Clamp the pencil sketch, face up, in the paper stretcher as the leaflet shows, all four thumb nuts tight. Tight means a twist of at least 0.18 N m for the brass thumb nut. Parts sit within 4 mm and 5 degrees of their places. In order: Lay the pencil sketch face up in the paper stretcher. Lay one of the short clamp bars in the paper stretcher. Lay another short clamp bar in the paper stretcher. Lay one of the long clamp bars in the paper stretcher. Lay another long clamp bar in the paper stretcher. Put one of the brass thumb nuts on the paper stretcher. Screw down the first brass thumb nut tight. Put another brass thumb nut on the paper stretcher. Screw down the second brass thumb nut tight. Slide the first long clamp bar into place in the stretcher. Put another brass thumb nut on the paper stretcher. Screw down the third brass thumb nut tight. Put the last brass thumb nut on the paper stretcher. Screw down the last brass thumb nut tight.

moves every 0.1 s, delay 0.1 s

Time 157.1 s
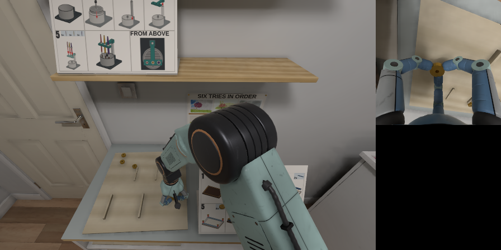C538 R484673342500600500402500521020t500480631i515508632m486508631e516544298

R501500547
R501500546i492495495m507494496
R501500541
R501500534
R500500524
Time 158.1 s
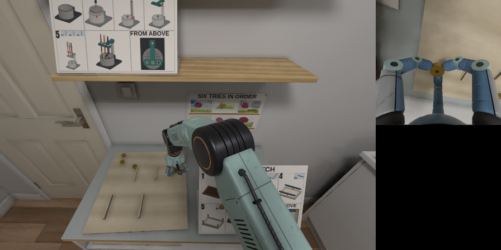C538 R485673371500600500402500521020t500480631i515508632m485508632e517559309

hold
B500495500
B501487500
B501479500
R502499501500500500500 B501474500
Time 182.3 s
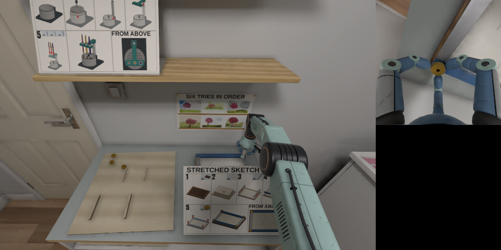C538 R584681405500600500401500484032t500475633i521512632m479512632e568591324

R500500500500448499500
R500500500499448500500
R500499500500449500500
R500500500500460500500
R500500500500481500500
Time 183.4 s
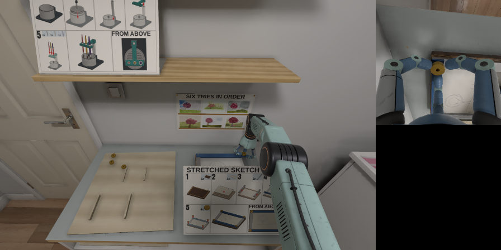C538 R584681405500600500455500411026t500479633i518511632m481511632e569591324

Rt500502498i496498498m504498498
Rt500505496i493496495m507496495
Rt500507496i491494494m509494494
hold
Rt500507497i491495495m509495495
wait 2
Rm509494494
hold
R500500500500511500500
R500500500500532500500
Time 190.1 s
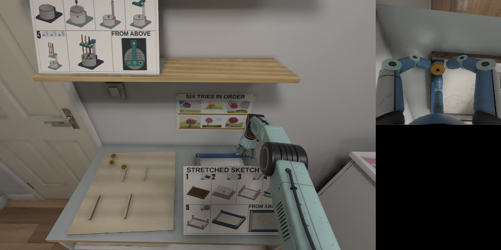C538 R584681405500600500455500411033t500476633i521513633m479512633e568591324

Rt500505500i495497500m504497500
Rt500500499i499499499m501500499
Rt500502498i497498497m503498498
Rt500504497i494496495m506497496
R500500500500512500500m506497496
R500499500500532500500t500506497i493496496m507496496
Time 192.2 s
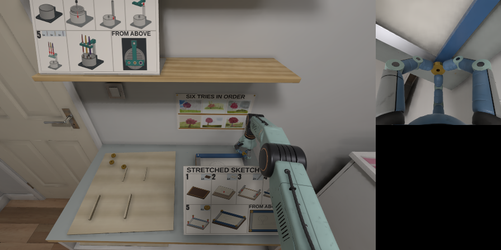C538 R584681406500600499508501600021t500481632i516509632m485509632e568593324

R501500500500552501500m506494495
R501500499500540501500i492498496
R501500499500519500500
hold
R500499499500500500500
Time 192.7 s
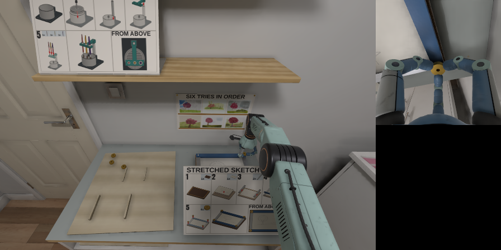C538 R584682406500600500574500567021t500481632i516509632m484509632e569593324

hold
hold
Rt500510494i486494491m512491491
Rt500516490i479490483m519487483
R501500500500504500500t500517488i477489480m521486480
R501501500500511500500
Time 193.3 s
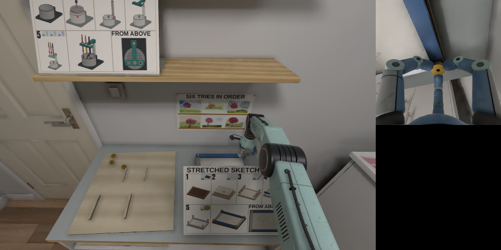C538 R584682406500600500575500566020t500481632i516509632m484509631e568593324

R501501500501516500500
R501501500501518500500
R501502499500519500500
R501502499500519500500
R501502499500518500500
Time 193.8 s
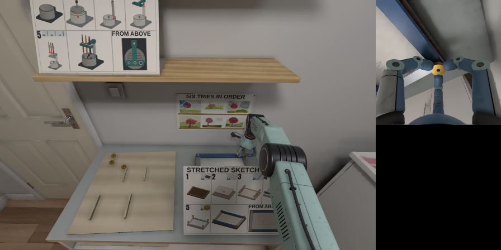C538 R584682406500600500593500536020t500481632i516509632m484509631e569592324

R501502499500518500500
R501502499500514500500
R501502499500507500500
hold
hold
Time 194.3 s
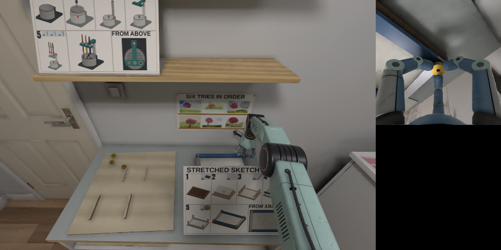C538 R584682406500600500599500516020t500481632i516509632m484509631e569592324

Rt500513491i481491486m517488486
Rt500505497i493497496m506496496
Rt500499500i501500500m499500500
Rt500497500i503502500m497502500
Rt500495500i504503500m496502500
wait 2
Ri502501500
R499500501500496500500m499501500
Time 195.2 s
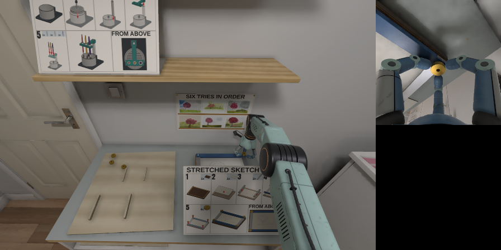C538 R584682405500600500599500517030t500476632i520512632m481511632e569592324

R499500501500477500500m499501501
R500500500500457500500t500500501m499501501
R500500500500447499500
R500499500500445499500
R499499500499446500500m499500500
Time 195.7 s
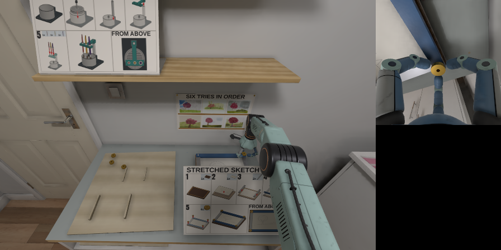C538 R584682406500600500576500565032t500476633i521512632m480512632e568592324

R500499500499445500500
R500500500500445500500
R500500500500445499500
R500500500500445499500
R499499500500449500500
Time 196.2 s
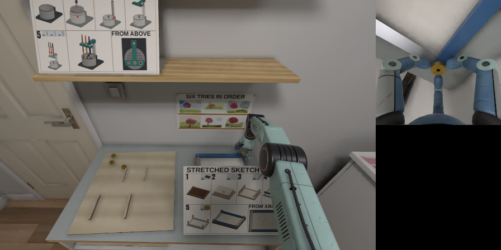C538 R584682406500600500482500598033t500476633i521512632m479512632e568592324

R499499500500468500500
R500500500
hold
Rt500505499i496498500m504498500
hold
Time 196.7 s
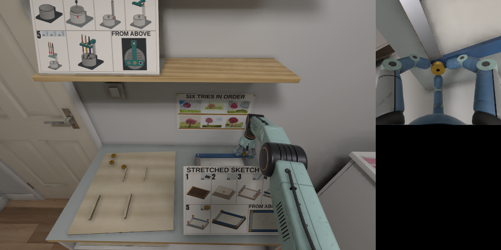C538 R583682406500600500438500578033t500476633i521512632m479512632e568592324

Rt500505500i496498500m504498500
Rt500499500i500499500m501500500
Rt500501499i497498498m503498498
Rt500504497i494496496m507496496
R500500500500503500500t500507496i490494494m510494494
R500500500500520500500
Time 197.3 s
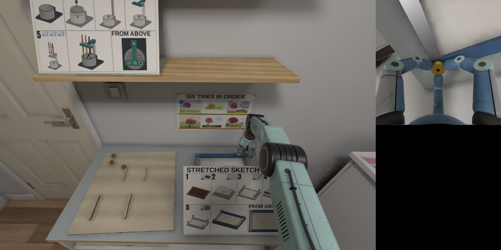C538 R583682406500600500438500579023t500480632i517509631m483510632e568592324

R500499500500539500500t500507497i491495495m509494495
R500499500500548500500
R500500500500550501500m509494494
R500500499500550501500t500507496
R500500499500550500500
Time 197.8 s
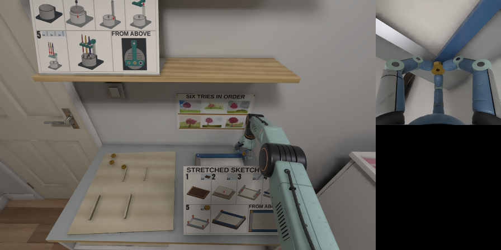C538 R584682406500600500501500600021t500481632i516509632m484509632e568593324

R500500500500550500500
R500500500500546500500
R500500500500528500500
R500500500500510500500t500506497m508494495
hold
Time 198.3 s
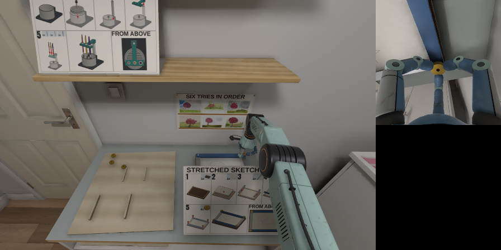C538 R584682406500600499573500569021t500481632i516509632m485510632e568593324

Ri492496495
Rt500508496i489494493m510493493
Rt500513491i482490486m517489486
R500500500501501500500t500517488i478488481m521486481
R500501500501508500500
R500501499500515500500m522486480
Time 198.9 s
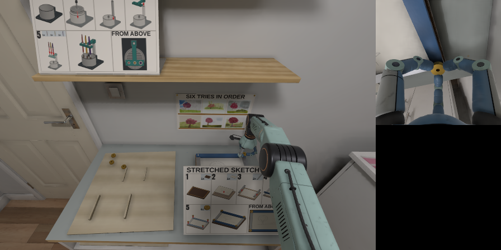C538 R584682406500600500575500566020t500482632i515509632m484509632e568593324

R500502499500518500500i478487481
R500502500500519500500
R500502500500519501500
R500502499500519501500
R500502499500519500500
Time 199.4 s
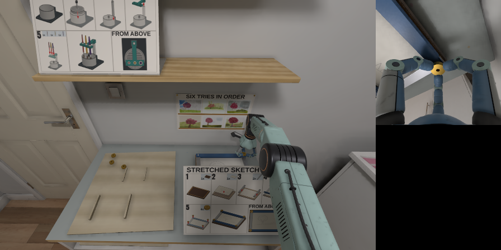C538 R584682406500600500593500537020t500482632i515509632m484509632e568593324

R500503499500518500500
R500503500500511500500
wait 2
Rt500513492i483490487m518489487
Rt500505497i493496496m507496496
Rt500499500i501500500m499500500
Rt500497500i503502500m497501500
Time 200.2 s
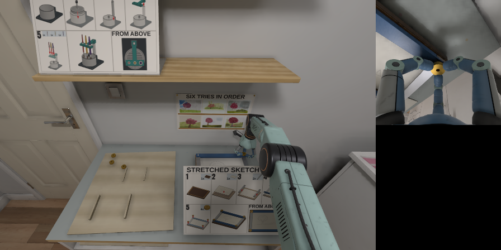C538 R584682406500600500599500517021t500481632i515509632m484509632e568593324

Rt500495500i504502500m496502500
Ri503502500
Ri502501500
Ri502501501m498501501
R500499500500497500500t500499501
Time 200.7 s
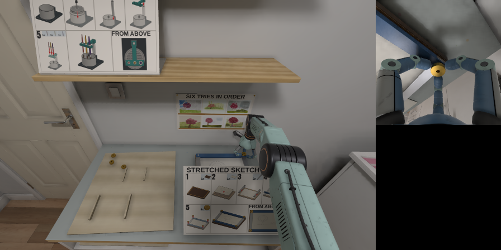C538 R584682406500600500599500517030t500476632i519512632m480511632e568593324

R500499500500477500500
R500500500500456500500
R500500500499447500500i501500500
R500500500499446499500
R500500500500446499500
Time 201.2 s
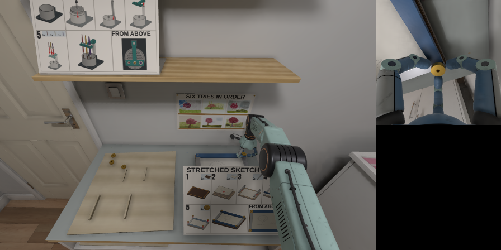C538 R584682406500600500569500573032t500475633i521512633m479512633e568593324

R499499500500445500500
R499499500499445500500
R500499500500445500500
R500500500500445500500
R500499499500449499500
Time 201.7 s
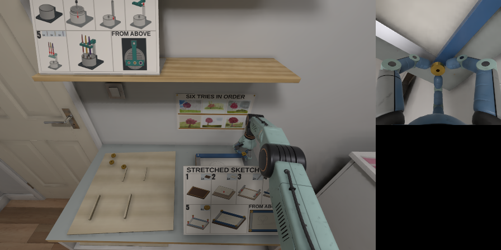C538 R584682406500600500483500599033t500475633i521512633m479512633e568593324

R500500500500468499500
R500500500500489500500
hold
R500500500t500505500i496498500m504498500
R500500500500500500500
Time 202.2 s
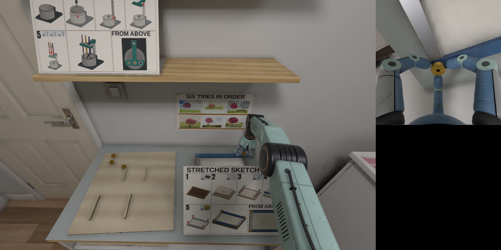C538 R584682406500600500438500579033t500475633i521512633m479512633e568592324

R500500500t500505500i496498500m505498500
Rt500500499i499499499m501500499
Rt500501498i497498497m504498497
Rt500503497i495497496m505497496
R500500500500503500500t500502499i497498498m504498498
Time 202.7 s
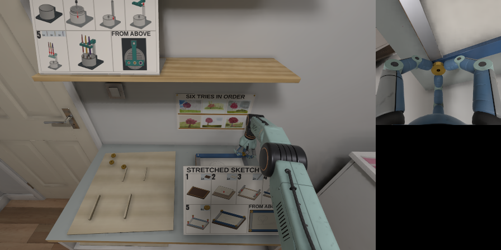C538 R584682406500600500438500579023t500480632i517510631m483510632e568592324

R500499500500521500500t500502499i496498499m504498498
R500499500500540500500t500503499i495498498m505497497
R500500500500548500500t500504498i494498497m505496497
R500500500500549500500t500505498i493498496m506495496
R500500500500549501500t500505497i491497495m507494495
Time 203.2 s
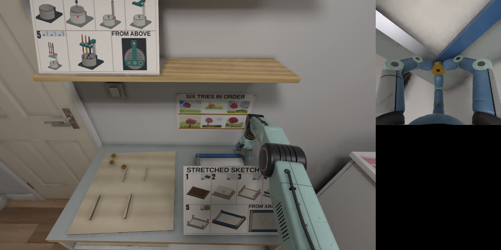C538 R584682406500600500492500600022t500481631i517508631m484510631e568593324

R501500500500550501500t500505497
R501499500500550500500t500503498i494500497m504495497
R501499500501546500500i493500497m504494497
R501500500501530500500t500504498i491501496m505493496
R500500499t500503499i492501497m503492497
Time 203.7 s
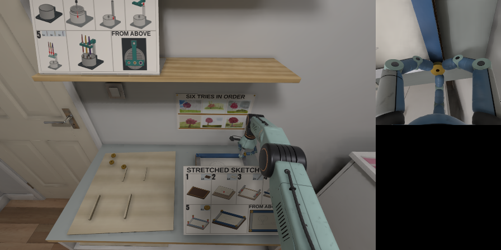C538 R584682406500600500571500570021t500481631i517507631m485511631e568593324

Ri494499497
Rt500505498i493498496m503491496
Rt500507496i490496494m507490494
Rt500513492i483491487m514485487
R500500499500501500500t500516489i480489483m518483482
R500501499500508500500i479489483
R499502499500515500500
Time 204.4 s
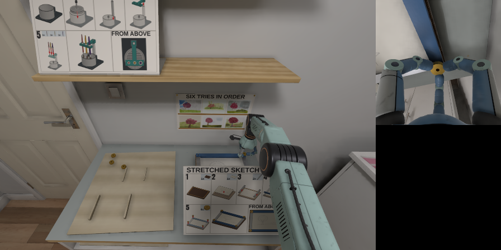C538 R584682406500600500577500564021t500481632i515509631m486511631e568592324

R499502499500518500500
R499502499500519500500m517482482
R499502500500520501500
R499503500500519501500
R499503499500519500500
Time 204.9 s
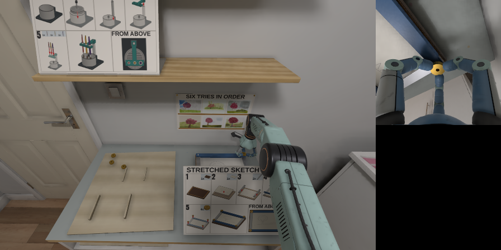C538 R584682406500600500593500536021t500481632i515509631m486511631e569593324

R499503499500518500500
R499503500499512500500
hold
R499503500500501500500
Rm516480482
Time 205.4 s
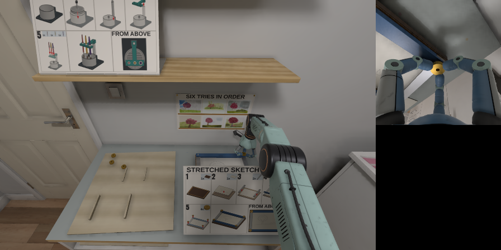C538 R584682406500600500599500517021t500480632i516508631m486511631e569593325

hold
R499503500500501500500
R499503500500505500500
R499503500500510500500
R499504500499512500500
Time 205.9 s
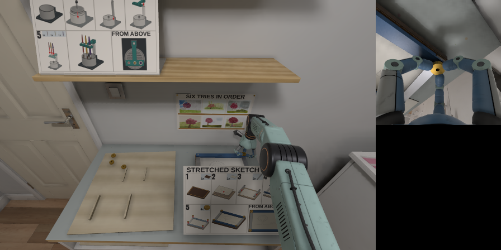C538 R584682406500600500599500513021t500480632i516508631m486511631e569592324

R499504500499511500500t500517488i479491483m515479482
R499504500500507500500
hold
hold
Rt500513491i483493488m514485486
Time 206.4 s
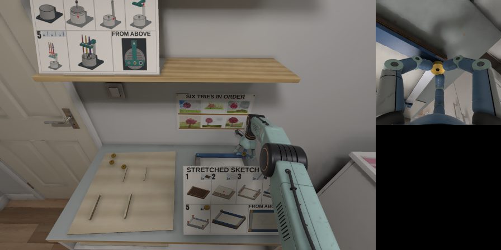C538 R584682406500600500600500501021t500480632i516508631m487511631e569592324

Rt500505498i493497497m504494497
Rt500499500i501500500m499500500
Rt500497500i503502500m497502500
Rt500495500i504503500m496502500
Ri503502500
Rt500498500m496501500
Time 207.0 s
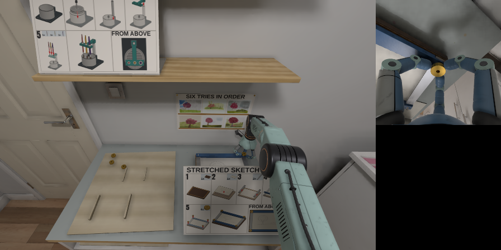C538 R584683405500600500600500500028t500476632i519510631m484513631e569593324

Ri501502501m496500501
Rt500500501i501502501
Rm497499501
Ri501501501
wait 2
R500496500
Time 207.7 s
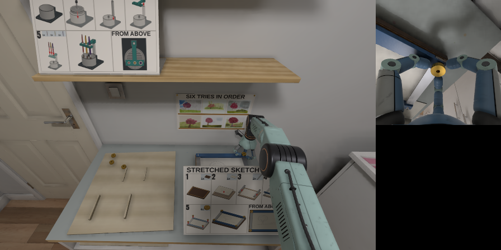C538 R584683406500600500600500500033t500475633i521512633m479512632e569593324

R500490500
R500483500
R500480500
R500482500
R500488500
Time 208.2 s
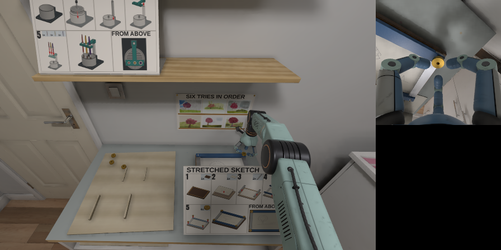C538 R584675406500600500600500500033t500475633i521512633m479512632e568588324

R500494500
hold
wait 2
B500502500
B500506500
B500511500
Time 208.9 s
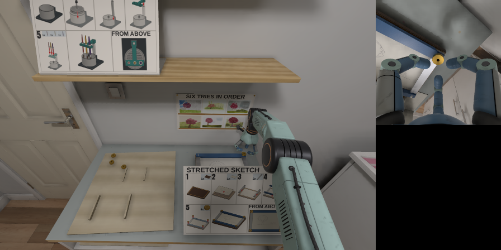C538 R584673406500600500600500500033t500475633i521512633m479512632e568586323

B500515500
B500519500
B500523500
B499526500
B499529500
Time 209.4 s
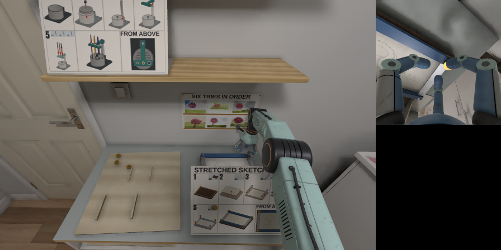C538 R584673406500600500600500500033t500475633i521512633m479512632e568586323

B500532500
B500534500
B500535500
B500537500
B499538500
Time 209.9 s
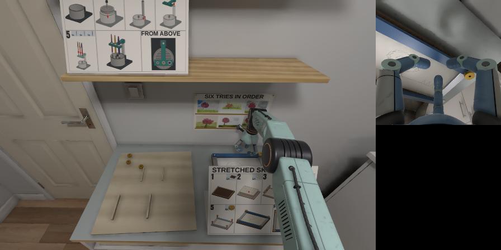C538 R584673406500600500600500500033t500475633i521512633m479512632e568586323

B499537500
B500537500
B500537500
B500535500
B499533500
